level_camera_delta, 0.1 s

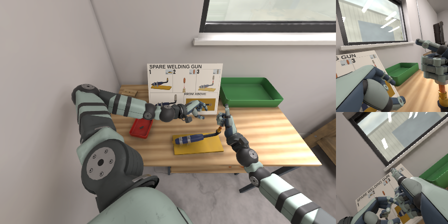R 190 431 362, -85 -10 51, 52 -13 84, 0, tips 55 80 67, 19 34 50, 5 30 48, -10 28 44. L 173 478 409, 76 65 -7, -41 39 -83, 18, tips 12 -18 104, 13 -61 105, 5 -36 62, -9 -34 55. Base. Head 52 49. Camera 1487, 0 75 66, 100 0 0

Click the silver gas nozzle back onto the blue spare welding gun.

R500510499500500500500t499500500i500504497m500505497r499503497 L500500500500500500499t500500500i500500500m500500500r500500500 B500500500 E499500
